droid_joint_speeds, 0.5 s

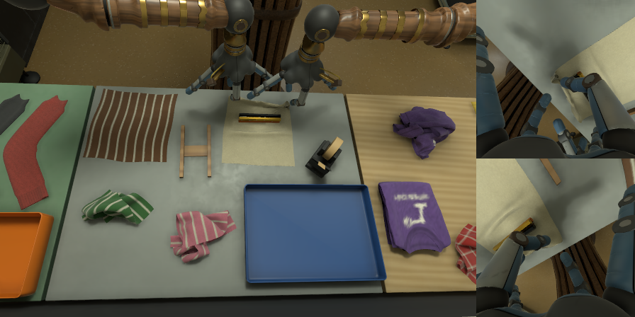R joints 42 70 -130 134 47 -79 -86, 349 -94 87, 1 1 -100, -99 -17 -1, 36, tips 0 -28 179, 144 0 159, 0 28 179, -146 0 157. L joints 50 64 -127 133 46 -85 -76, 360 112 86, 0 1 -100, 99 17 0, 34, tips 0 27 179, 146 0 158, 0 -27 179, -147 0 157. Torso joints 479. Base. Camera 890 -125 800, -37 7 -93, 1 100 7

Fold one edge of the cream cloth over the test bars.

[0.01, -0.10, -0.11, -0.06, -0.13, 0.01, 0.04, 0.82, 0.000, 0.000, 0.000, 0.000, 0.000, 0.000, 0.000, 0.000, 0.000, 0.000, 0.000, 0.000, -0.06, -0.07, -0.05, -0.11, -0.07, 0.05, 0.00, 0.82, 0.000, 0.000, 0.000, 0.000, 0.000, 0.000, 0.000, 0.000, 0.000, -0.002, 0.000, -0.002, 0.000, 0.000, 0.000, 0.000]
